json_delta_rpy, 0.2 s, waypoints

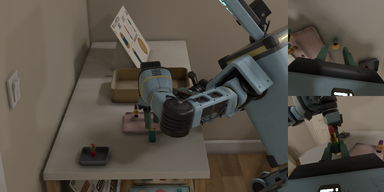R 353 281 112, 15 99 1, 99 -15 0, 25. L 365 394 79, 0 0 -100, -8 100 0, 46. Base. Camera -614 1663 917, 57 -71 -41, -79 -61 -3

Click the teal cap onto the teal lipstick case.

{"right": {"position": {"x": 0.0, "y": 0.0, "z": 0.2}, "rotation": {"roll": 0.0, "pitch": -0.1, "yaw": 0.1}, "grip": 0.00}, "left": {"position": {"x": 2.1, "y": -0.7, "z": -17.0}}, "base": {"forward": 0.1, "left": -0.2, "turn_left": 0.0}}
